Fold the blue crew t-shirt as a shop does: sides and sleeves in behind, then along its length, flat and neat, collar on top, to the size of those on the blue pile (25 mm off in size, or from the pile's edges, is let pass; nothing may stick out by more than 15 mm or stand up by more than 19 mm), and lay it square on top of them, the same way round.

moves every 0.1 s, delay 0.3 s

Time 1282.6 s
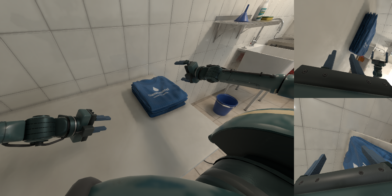C540 R550575407452530582546589494110e614540300 L453598324551564557543423548042e383520248 E472540

R499501503501502508500
R499501502500502508500
R499501502500502509500
R500501503500503510500
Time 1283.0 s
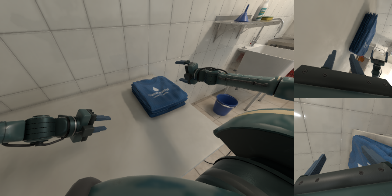C540 R550576408451525584535593492110e614542301 L453598324551564557543423548042e383520248 E472540

R499502503500503510500
R499502503499502509500
R499501502499502508500
R499501502500502507500
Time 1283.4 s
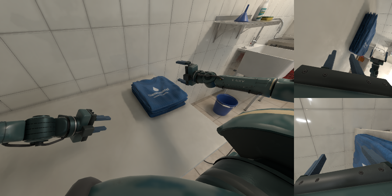C540 R549576409452519586521597491110e613543303 L453598324551564557543423548042e383520248 E472540

R499502501500501506500
R500501501500501505500
hold
hold
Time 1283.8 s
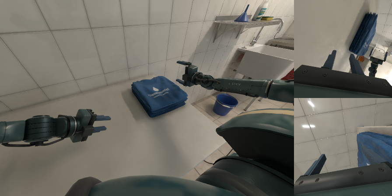C540 R549577410452514587510599490110e612543304 L453598324551564557543423548042e383520248 E472540

hold
R500501500
R499503500
R499507500500500501500
R500510500
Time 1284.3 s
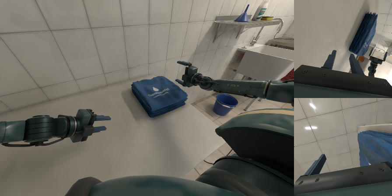C540 R549577411453512587507599490110e612544304 L453598324551564557543423548042e383520248 E472540

R500512500500500501500
R500513499
R500514500
R502513501
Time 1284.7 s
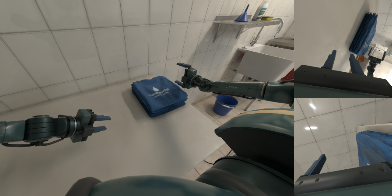C540 R549581411453512587505599490110e611545305 L453598324551564557543423548042e383520248 E472540

R503512501
R503510501
R503508502
hold
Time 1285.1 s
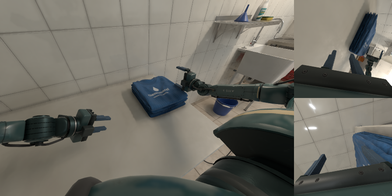C540 R549587411453512587505599490110e610546307 L453598324551564557543423548042e383520248 E472540

hold
hold
R500501500
R500503500501500501500
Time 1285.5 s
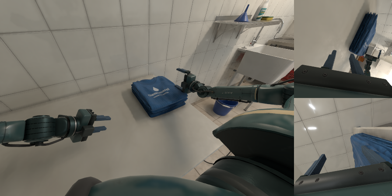C540 R550589411453511587505599490110e610547307 L453598324551564557543423547042e383520248 E472540

R500505500
R500506500
R500505500
R500505500
R500507500
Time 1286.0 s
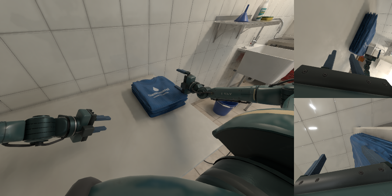C540 R550591411453510587504599491109e609547308 L453598324551564557543423547042e383520248 E472540

R500508500
R500509500
R500511500
R500501501500500500500
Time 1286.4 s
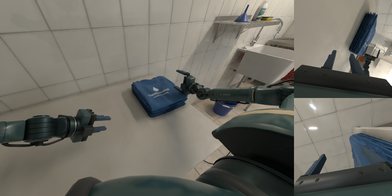C540 R550592411453510588504600491108e609548309 L453597324551564558543423547042e383520248 E472540

hold
R500503501500500499500
hold
hold
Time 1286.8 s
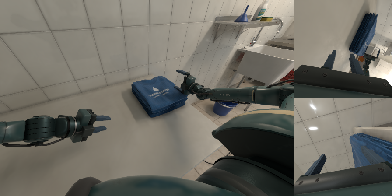C540 R550591411453510588504600491109e609548308 L453598324551564557543423547042e383520248 E472540

hold
R500503500
R500504500
hold
R500505500
hold
R500506500
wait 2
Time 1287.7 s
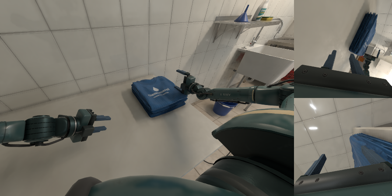C540 R550591411453509588504600491109e609548309 L453597324551564557543423547042e383520248 E472540

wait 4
R500500501
R500499500
R500496500500500499500
R500491500
R500488500
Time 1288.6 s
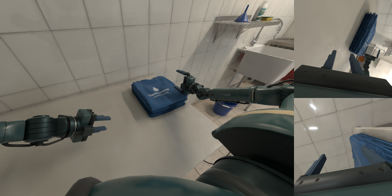C540 R550591411453510588504600491109e609548308 L453598324551564557543423547042e383520248 E472540

R500486501499500500500
R500485501499500499500
R502485500499500499500
R504486499499500499500
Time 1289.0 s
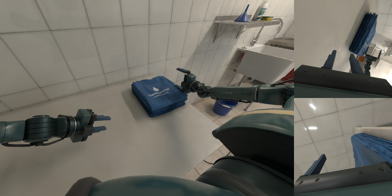C540 R550587411453511587505599491110e610546307 L453597324551564557543423548042e383520248 E472540

R506486499499500499500
R508487499499500499500
R509488499498500499500
R509489499
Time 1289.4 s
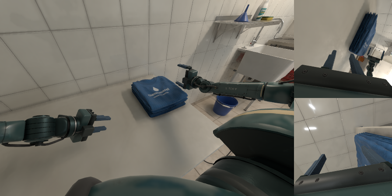C540 R551581411453513587507599489110e612544304 L453597324551564557543423547042e383520248 E472540

R508491498
R508493499499500500500
R506495499
R503497500
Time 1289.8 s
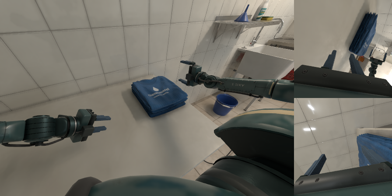C540 R555576411453515587508599487110e614542301 L453597324551564557543423547042e383520248 E472540

R501499500
hold
hold
R497500503
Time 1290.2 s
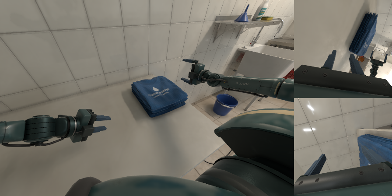C540 R557574410453516587508599486110e615541300 L453598324551564557543423548042e383520248 E472540

R494500507
R492501510
R491502512
R489502513501500500500
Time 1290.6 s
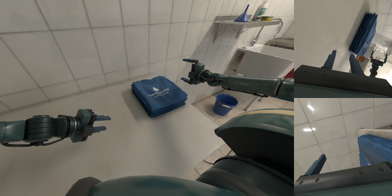C540 R556574411453516587508599486110e614542301 L453597324551564557543423547042e383520248 E472540

R488502514
R488503514
R489504514501500501500
R489505515
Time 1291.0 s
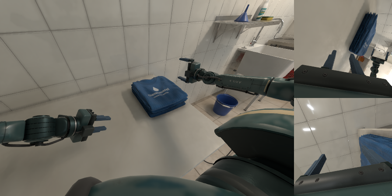C540 R552575416453515587508599487110e610544307 L453598324551564557543423548042e383520248 E472540

R489508515
R489511514501500501500
R490514513
R493516509e488506512
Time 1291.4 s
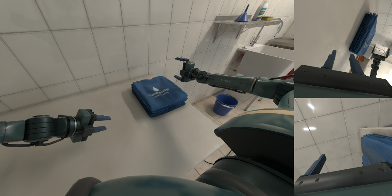C540 R547576423453514587507599488110e605548313 L453598324551564557543423548042e383520248 E472540

R495515504
R497514501501500500500
R498515499
R498513499
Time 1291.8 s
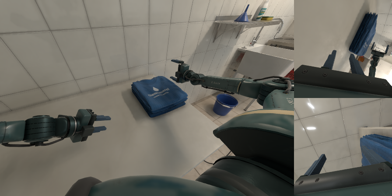C540 R543583428453513587506599489110e600551317 L453598324551564557543423548042e383520248 E472540

R499510499
hold
R500502500
hold
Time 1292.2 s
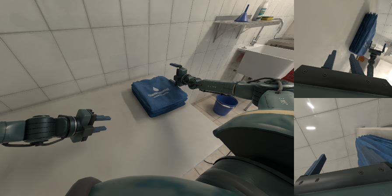C540 R542589428453512587506599490110e599553318 L453598324551564557543423548042e383520248 E472540

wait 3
R500502500
R500504500
R500505500
R500504500
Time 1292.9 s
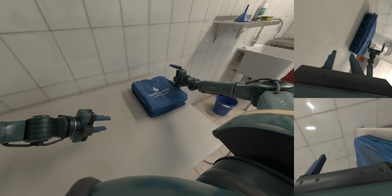C540 R542589428453512587506599489110e599554318 L453598324551564557543423548042e383520248 E472540

R500505500
R500506500
R500506500
R500507500499500500500
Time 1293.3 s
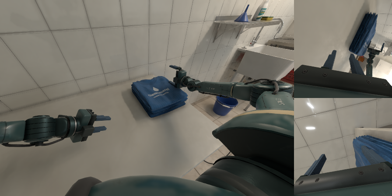C540 R542591428453512587506599490109e598554319 L453598324551564557543423547042e383520248 E472540

R500509500
R500511500
R499512500
R500501501500500500500
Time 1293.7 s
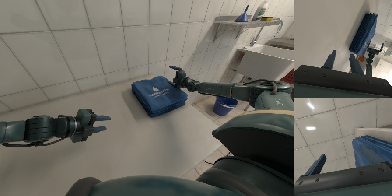C540 R542592428453512587505599490109e598555319 L453598324551564557543423547042e383520248 E472540

R500501501499500500500
hold
hold
hold
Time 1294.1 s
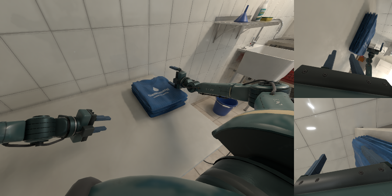C540 R542591428453511587505599490109e598555319 L453598324551564557543423547042e383520248 E472540

hold
R499503500500500499500
R499504500
R500505500
R500505500
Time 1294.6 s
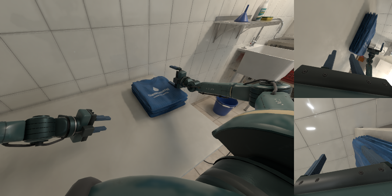C540 R542592428453512587505599489109e598555319 L453598324551564557543423547042e383520248 E472540

R500506500
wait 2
R499506500
R499507500
hold
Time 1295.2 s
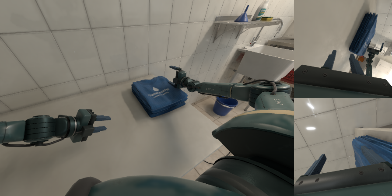C540 R542592428453512587505599490109e598555319 L453598324551564558543423547042e383520248 E472540

hold
R500501501
R500499500
R499496500
R499492500
R500488500
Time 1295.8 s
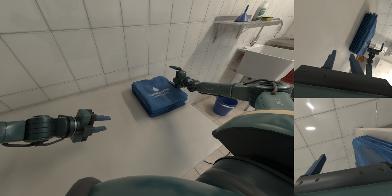C540 R542591428453512587506599489109e598554319 L453598324551564557543423547042e383520248 E472540

R500486500500500500500
R501485500499500499500
R502485500
R504486499499500499500
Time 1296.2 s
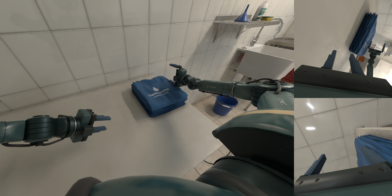C540 R541587428453513587506599489110e599553318 L453598324551564557543423548042e383520248 E472540

R506487498498500499500
R509487497
R509488496498500500500
R511489497498500499500
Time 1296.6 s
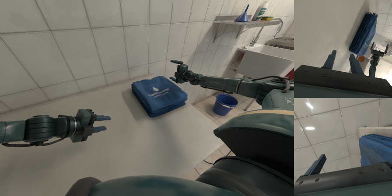C540 R543581427453515587508599487110e602550316 L453598324551564557543423547042e383520248 E472540

R512490496
R511491496499500499500
R510493496
R509495497499500500500e505507492
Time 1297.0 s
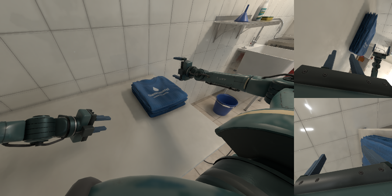C540 R548576426453518587509598484110e605547313 L453598324551564557543423548042e383520248 E472540

R508497497e504513492
R506499498499500500500e503508495
hold
R500499500
